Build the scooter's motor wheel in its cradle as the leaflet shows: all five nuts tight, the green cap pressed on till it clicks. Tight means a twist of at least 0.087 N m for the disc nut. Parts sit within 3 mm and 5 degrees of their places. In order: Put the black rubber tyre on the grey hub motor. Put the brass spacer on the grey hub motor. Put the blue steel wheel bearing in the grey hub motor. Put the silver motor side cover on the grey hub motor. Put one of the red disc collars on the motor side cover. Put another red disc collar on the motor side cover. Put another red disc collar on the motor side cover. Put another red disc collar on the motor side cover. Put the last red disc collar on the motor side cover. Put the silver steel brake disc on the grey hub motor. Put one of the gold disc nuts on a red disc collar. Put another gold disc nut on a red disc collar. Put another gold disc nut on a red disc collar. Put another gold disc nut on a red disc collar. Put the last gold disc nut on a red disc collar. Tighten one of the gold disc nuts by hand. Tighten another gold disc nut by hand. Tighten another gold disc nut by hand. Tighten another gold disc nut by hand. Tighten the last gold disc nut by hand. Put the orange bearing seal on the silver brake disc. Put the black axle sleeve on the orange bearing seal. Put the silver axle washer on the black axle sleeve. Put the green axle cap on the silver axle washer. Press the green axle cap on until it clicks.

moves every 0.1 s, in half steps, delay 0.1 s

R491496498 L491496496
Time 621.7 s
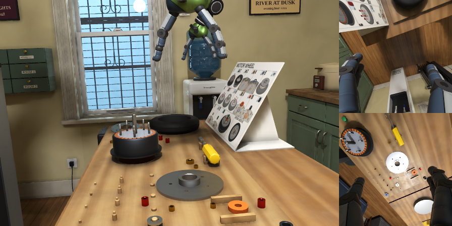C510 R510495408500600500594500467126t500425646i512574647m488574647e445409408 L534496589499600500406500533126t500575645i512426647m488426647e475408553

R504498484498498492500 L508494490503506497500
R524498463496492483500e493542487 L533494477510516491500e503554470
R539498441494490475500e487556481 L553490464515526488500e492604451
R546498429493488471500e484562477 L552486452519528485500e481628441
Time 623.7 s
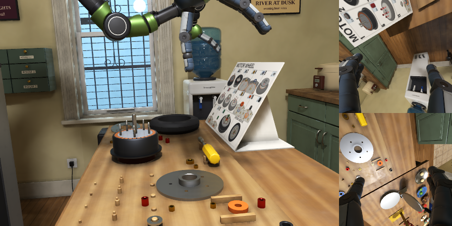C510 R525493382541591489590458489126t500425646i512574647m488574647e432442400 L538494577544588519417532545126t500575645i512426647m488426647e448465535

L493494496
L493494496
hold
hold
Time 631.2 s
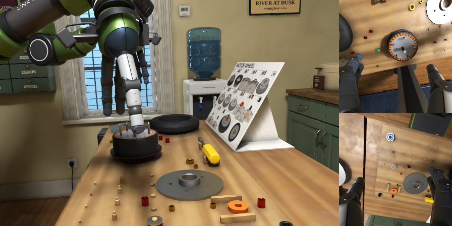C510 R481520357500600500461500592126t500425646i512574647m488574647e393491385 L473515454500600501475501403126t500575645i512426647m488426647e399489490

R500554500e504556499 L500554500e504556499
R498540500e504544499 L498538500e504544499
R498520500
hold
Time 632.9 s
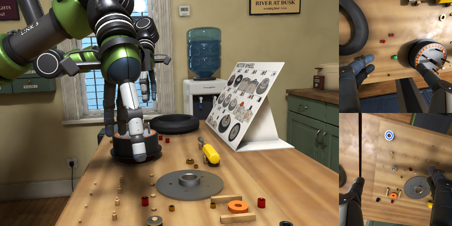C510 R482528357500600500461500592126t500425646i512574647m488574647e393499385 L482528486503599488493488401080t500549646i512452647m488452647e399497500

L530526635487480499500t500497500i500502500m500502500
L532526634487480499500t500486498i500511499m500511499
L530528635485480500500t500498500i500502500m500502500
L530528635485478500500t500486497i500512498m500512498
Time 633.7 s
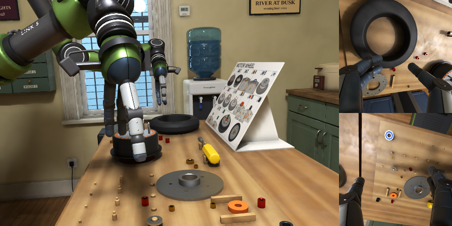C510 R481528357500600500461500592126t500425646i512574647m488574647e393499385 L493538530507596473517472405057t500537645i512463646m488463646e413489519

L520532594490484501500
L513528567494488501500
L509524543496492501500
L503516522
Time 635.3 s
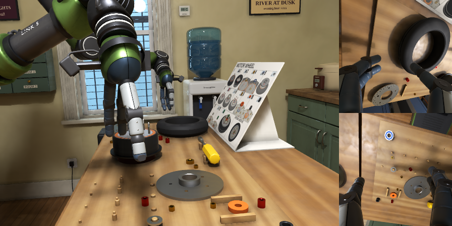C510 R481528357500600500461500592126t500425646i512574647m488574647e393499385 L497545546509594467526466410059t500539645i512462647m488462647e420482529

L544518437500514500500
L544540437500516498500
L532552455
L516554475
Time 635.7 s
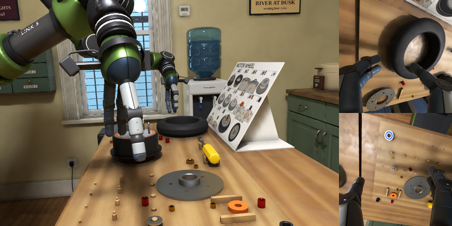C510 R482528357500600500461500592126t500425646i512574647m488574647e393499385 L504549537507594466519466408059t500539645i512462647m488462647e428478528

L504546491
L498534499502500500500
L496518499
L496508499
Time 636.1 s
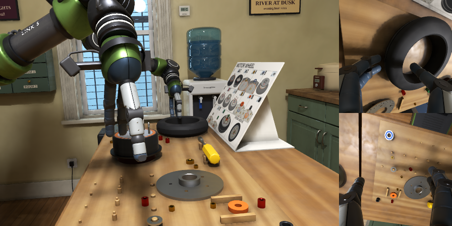C510 R481528357500600500461500592126t500425646i512574647m488574647e393499385 L505557536507594466517466408059t500539645i512462647m488462647e431475529

hold
hold
hold
Lt500496500i500504500m500504500
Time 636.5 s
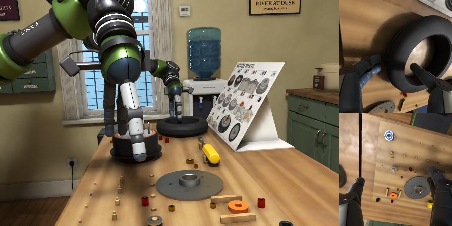C510 R482528357500600500461500592126t500425646i512574647m488574647e393499385 L505558536506594467517466408059t500539645i512462647m488462647e431475529

Lt500495500i500505500m500505500
Lt500495500i500505500m500505500
Lt500495500i500505500m500505500
Lt500495500i500505500m500505500
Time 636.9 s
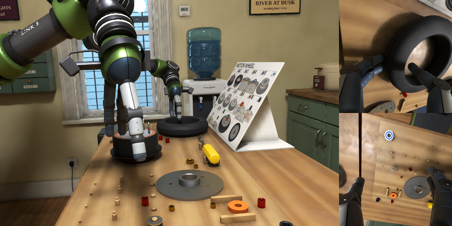C510 R481528357500600500461500592126t500425646i512574647m488574647e393499385 L505557536506594467517466408049t500533645i512468647m488468647e431475529

Lt500495500i500505500m500505500
Lt500495500i500505500m500505500
Lt500496500i500505500m500505500
Lt500495500i500505500m500505500
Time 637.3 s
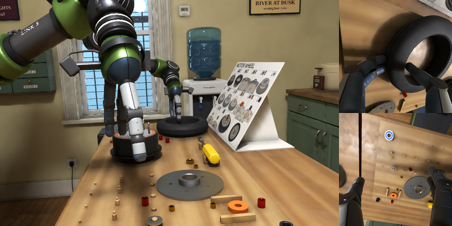C510 R481528357500600500461500592126t500425646i512574647m488574647e393499385 L505557536506594467517466408037t500527645i512474647m488473647e431475529

Lt500496500i500505500m500505500
Lt500496500i500500499m500499500
Lt500495499i500505499m500505499
Lt500483494i500514496m500515496
Lt500473487i500523492m500524491
Lt500471486i500525491m500525490
Lt500471486i500525491m500526490
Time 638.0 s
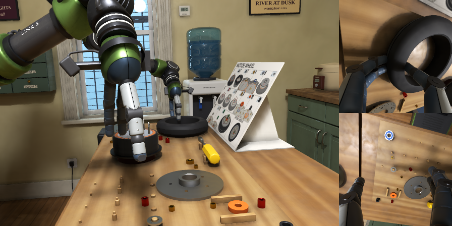C510 R482528357500600500461500592126t500425646i512574647m488574647e393499385 L505558536506594467517466407029t500523645i512477646m488476646e431475529

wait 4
L498494499
hold
hold
hold
L498480499
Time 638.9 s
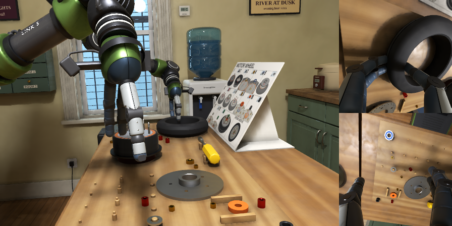C510 R482528357500600500461500592126t500425646i512574647m488574647e393499385 L505558536506594468517467407029t500523645i512477646m488476646e431475529

L497464497
L493438487
L485416473496500499500
L468400446
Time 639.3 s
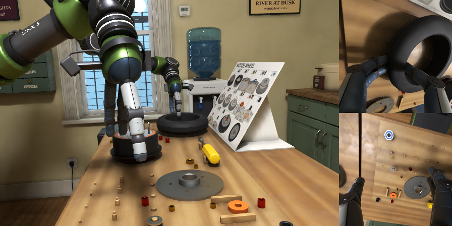C510 R482528358500600500461500592126t500425646i512574647m488574647e393499385 L505551534506595468518468407029t500523645i512477646m488476646e426480525

L453396421
L443404399496498499500
L437416388493498498500
L435428382
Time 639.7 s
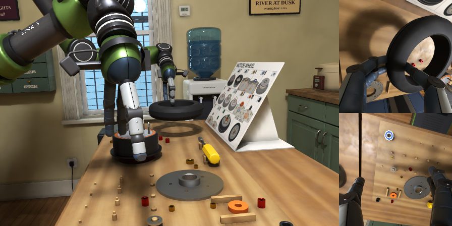C510 R481528357500600500461500592126t500425646i512574647m488574647e393499385 L497536520507595468519467407029t500523645i512477646m488476646e413490515

L435436380
L434444378
L431450375494498500500
L431458373
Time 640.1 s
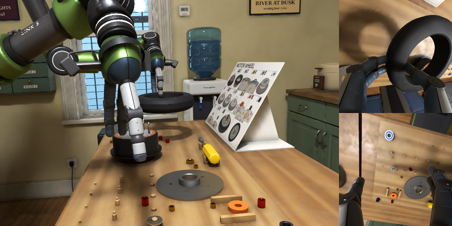C510 R482528357500600500461500592126t500425646i512574647m488574647e393499385 L487527501507594467519467408029t500523645i512477646m488476646e400496505

L429462374
L428468372491500498500
L431476373
L436500384491498498500
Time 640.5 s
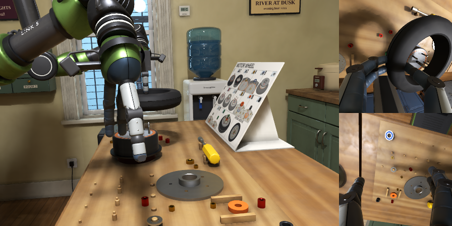C510 R482528357500600500461500592126t500425646i512574647m488574647e393499385 L475522480508594466520465408029t500523645i512477646m488476646e386499498

L446528402
L463554437
L480568468
L491564490
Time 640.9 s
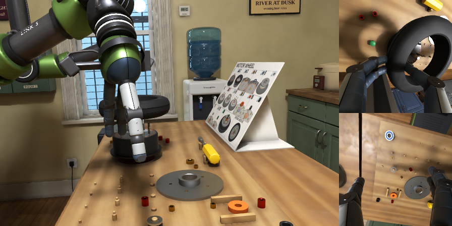C510 R481528357500600500461500592126t500425646i512574647m488574647e393499385 L468529467508593465520464409029t500523645i512477646m488476646e376499496

L498550499
L498528500
hold
hold
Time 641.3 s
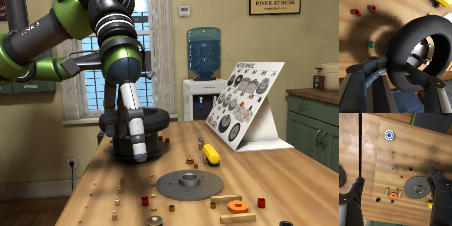C510 R482528357500600500461500592126t500425646i512574647m488574647e393499385 L468536467508593465520464409029t500523645i512477646m488476646e375499496

hold
hold
L497496503495500497500
L497500503
L497508503
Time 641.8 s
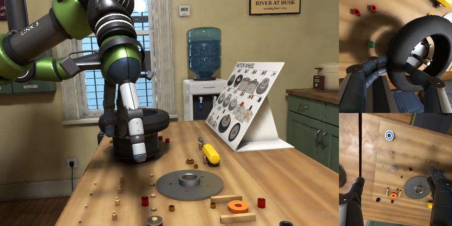C510 R482528357500600500461500592126t500425646i512574647m488574647e393499385 L468536467508593465520464409029t500523645i512477646m488476646e374499496

L497512503
L496512501
L496510501
L498506500
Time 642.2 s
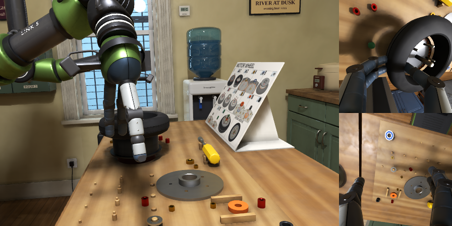C510 R482528357500600500461500592126t500425646i512574647m488574647e393499385 L468539467509593464520463409029t500523645i512477646m488476646e374499496

L498506500
L498506500
L498504500
hold
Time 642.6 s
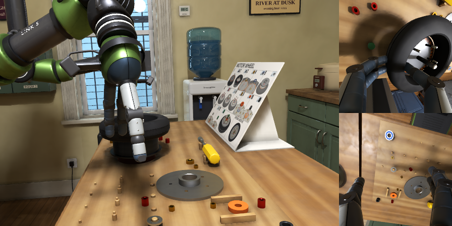C510 R482528357500600500461500592126t500425646i512574647m488574647e393499385 L468541467509593464520463409029t500523645i512477646m488476646e374499496

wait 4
L496496501
L497498503
hold
hold
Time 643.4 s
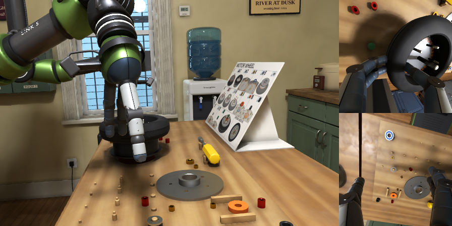C510 R482528357500600500461500592126t500425646i512574647m488574647e393499385 L468541467509593464520463409029t500523645i512477646m488476646e374499496

hold
L499504502
L499514502
L499522502
L498526500
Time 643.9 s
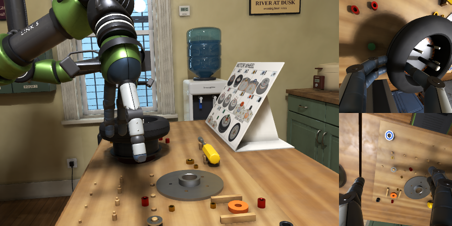C510 R482528357500600500461500592126t500425646i512574647m488574647e393499385 L468543467509593464520463409029t500522644i512477646m488477646e374499496

L498522500
L498514500
L497506503
hold
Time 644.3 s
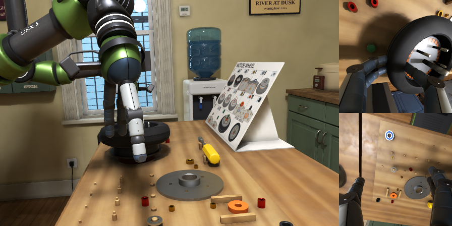C510 R482528357500600500461500592126t500425646i512574647m488574647e393499385 L468547467509593464520463409028t500522644i512477646m488476646e374499496

hold
hold
Lt500477490i500520493m500521493
Lt500483494i500515495m500516495
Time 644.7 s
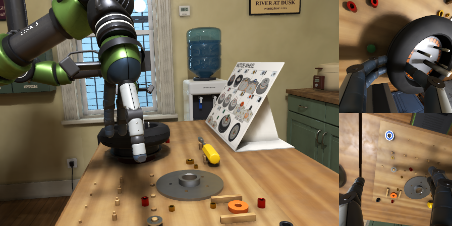C510 R482528357500600500461500592126t500425646i512574647m488574647e393499385 L468547467509593464520463409028t500522644i512477646m488477646e374499496

Lt500489497i500510497m500511497
Lt500492498i500507498m500508498
Lt500494499i500506499m500506499
Lt500494498i500503500m500504499
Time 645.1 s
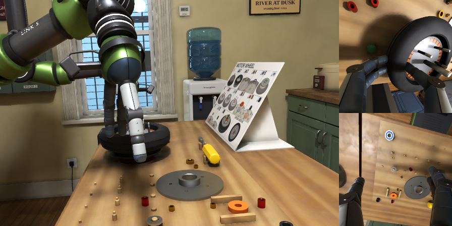C510 R482528357500600500461500592126t500425646i512574647m488574647e393499385 L468547467509593464520463409031t500525646i512477646m488477646e374499496

Lt500494498i500502500m500502500
Lt500495498i500501500
Lm500501500
Lt500496499
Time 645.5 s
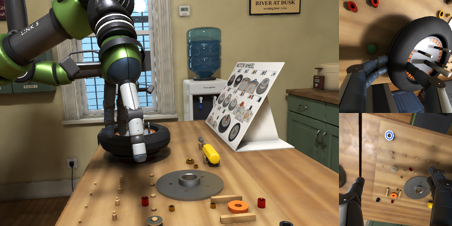C510 R482528357500600500461500592126t500425646i512574647m488574647e393499385 L468547467509593464520463409033t500526646i512477647m488477646e374499496

L498500500502502500500t500498499i500501500m500501500
Lt500499500i500501500m500501500
Lt500501500i500499500m500499500
Lt500502500i500497500m500497500
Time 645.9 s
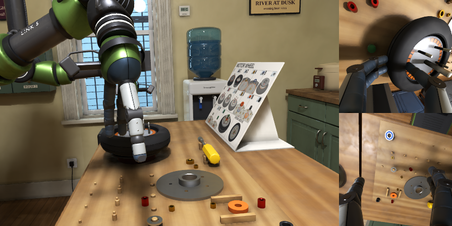C510 R481528357500600500461500592126t500425646i512574647m488574647e393499385 L468548467509593465519464409034t500528646i512476647m488476647e374499496

Lt500504500i500496500m500496500
Lt500505500i500494500m500495500
Lt500503499m500496500
Lt500501499m500497500
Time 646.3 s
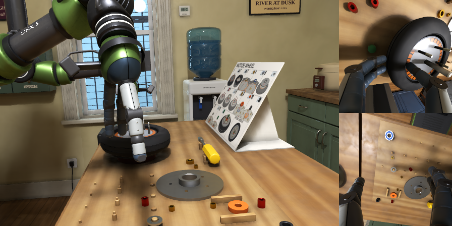C510 R481528357500600500461500592126t500425646i512574647m488574647e393499385 L468547467509593464519463409043t500532646i512471647m488472647e374499496

hold
Lt500499500
L498490500
L498476500
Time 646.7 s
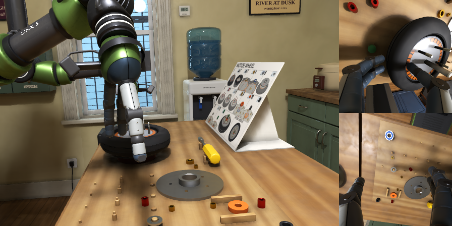C510 R481528357500600500461500592126t500425646i512574647m488574647e393499385 L468547467509593464519463409045t500532645i512470647m488470647e374499496

L498454500
L496432501
L497416503
L497408503
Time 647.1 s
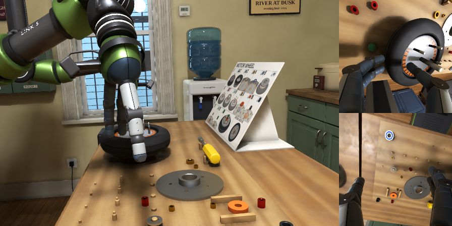C510 R482528357500600500461500592126t500425646i512574647m488574647e393499385 L468540467509593464519463409045t500531646i512470647m488470647e374499496

L499422502
L498450500
hold
hold
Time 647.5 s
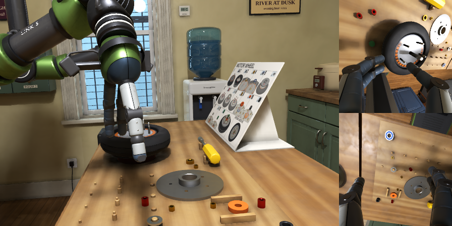C510 R481528357500600500461500592126t500425646i512574647m488574647e393499385 L468529467509593465519463409045t500531646i512470647m488470647e375499496

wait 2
Lt500502501i500498501m500498501
Lt500513503i500487503m500487503
Lt500527503i500473503m500477503
Lt500535500i500464499m500465500
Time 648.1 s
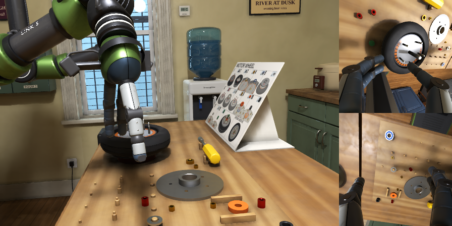C510 R481528357500600500461500592126t500425646i512574647m488574647e393499385 L468528467509593464519463409060t500539648i512462649m488462649e375499496

Lt500530497m500469497
Li500482496m500480496
hold
Lt500503499
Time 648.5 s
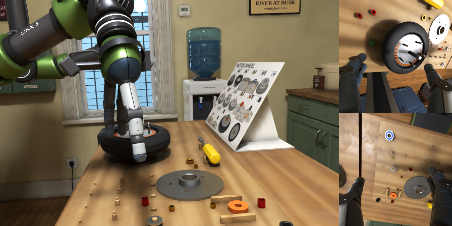C510 R481528357500600500461500592126t500425646i512574647m488574647e393499385 L468528467509593464519463409126t500573646i512429647m488428647e375499496

hold
L511504487502500500500t500492500i500509500m500508500
L537512466508504500500t500488500i500512500m500512500
L564522443515508500500t500489500i500512500m500512500
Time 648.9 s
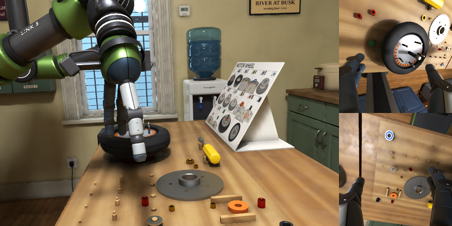C510 R481528357500600500461500592126t500425646i512574647m488574647e393499385 L470529466508594466519465408116t500567646i512435647m488435647e377499496

L584530425521512501500t500490499i500511499m500511499
L592536417523514500500t500490500i500511500m500511500
L596538414523514500500t500489500i500512500m500512500
L596540414521514501500t500489500i500513498m500513498
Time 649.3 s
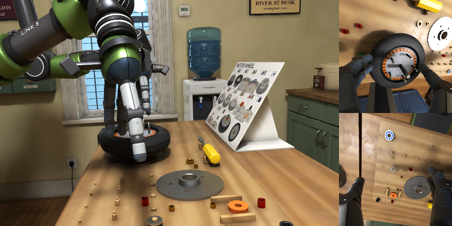C510 R482528357500600500461500592126t500425646i512574647m488574647e394499385 L484535453505597477512476404089t500554646i512449647m488449647e394498494

L594544414521514501500t500489498i500512494m500512494
L592550415521514501500t500489493i500513487m500513487
L590556417523514500500t500488487i500512487m500512487
L580558426521514501500t500488486i500511491m500511491
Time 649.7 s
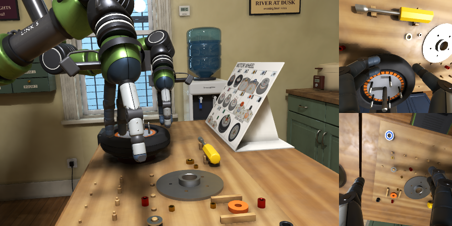C510 R481528357500600500461500592126t500425646i512574647m488574647e393499385 L500543440502599488505488401056t500539639i512467635m488467635e414491486

L565558440517512502500t500489491i500509496m500509496
L545552458513508501500t500490495i500502498m500502498
L527544477511506501500t500498498i500504499m500504499
L514530488t500499499i500501499m500501499
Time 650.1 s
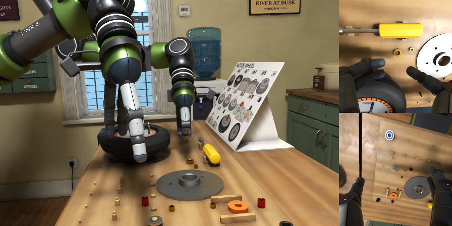C510 R482528357500600500461500592126t500425646i512574647m488574647e393499385 L509552431500600497499497400037t500527629i512473631m488473631e428482478

Lt500496498i500504499m500504499
L500506500t500497500i500501500m500502500
Lt500496498i500503499m500503499
Lt500500501i500500501m500500501
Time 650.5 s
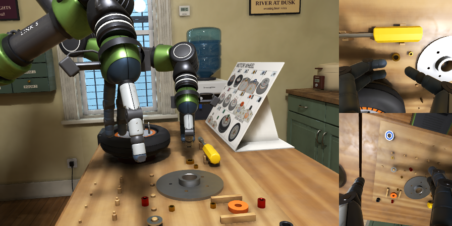C510 R481528357500600500461500592126t500425646i512574647m488574647e393499385 L510555431500600499498499400031t500525628i512476630m488477630e430481477

hold
hold
hold
L497498503
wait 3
L500518502
L502538500502502500500
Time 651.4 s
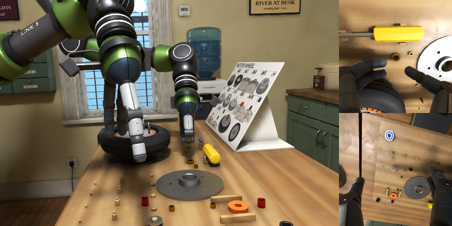C510 R482528357500600500461500592126t500425646i512574647m488574647e393499385 L510555431500600499498499400032t500525629i512476631m488476631e430481477

L502550500
L502548500
L500538500502500500500
L498528500
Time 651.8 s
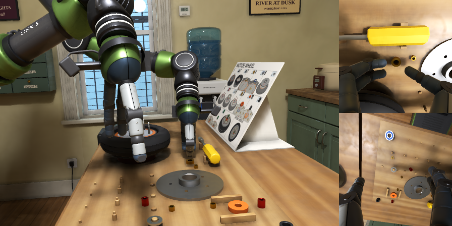C510 R482528357500600500461500592126t500425646i512574647m488574647e393499385 L511563431500600500497500400032t500525629i512476631m488476631e434477476

hold
hold
hold
L499498502
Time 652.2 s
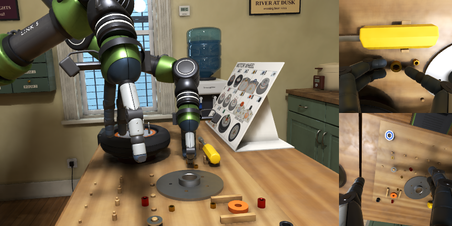C510 R481528357500600500461500592126t500425646i512574647m488574647e393499385 L511566431500600500498500400032t500525629i512476631m488476631e436476475

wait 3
L496498501t500495500i500505500m500505500
hold
Lt500495500i500505500m500505500
Lt500495500i500505500m500505500
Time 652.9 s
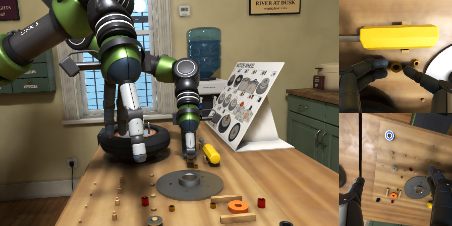C510 R482528357500600500461500592126t500425646i512574647m488574647e393499385 L511566431500600500498500400024t500521629i512480631m488480631e436476475

L498498500t500495500i500505500m500505500
Lt500495500i500505500m500505500
Lt500495500i500505500m500505500
Lt500495500i500505500m500505500
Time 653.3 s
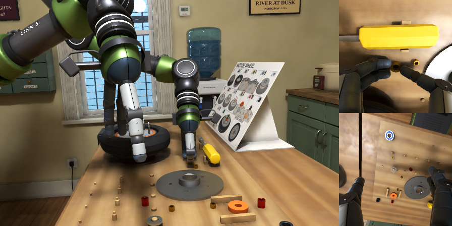C510 R482528357500600500461500592126t500425646i512574647m488574647e393499385 L511566430500600500498500400013t500515629i512485631m488486631e436476475

Lt500501500i500502500m500501500
Lt500499499i500501498m500502498
Lt500498498i500502498m500503498
hold
